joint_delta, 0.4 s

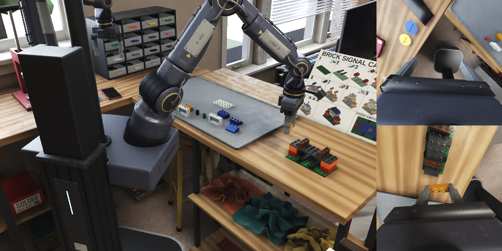R joints 35 22 -39 95 10 49 30, 228 -605 119, 0 0 -100, -97 26 0, 46. L joints -20 17 -9 98 -18 71 19, 433 186 269, 0 0 -100, 0 -100 0, 110. Torso joints 528. Base. Camera -863 -585 700, 84 27 -48, 29 -96 -3

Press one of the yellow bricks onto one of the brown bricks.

R628587507328578587569490 B500500500
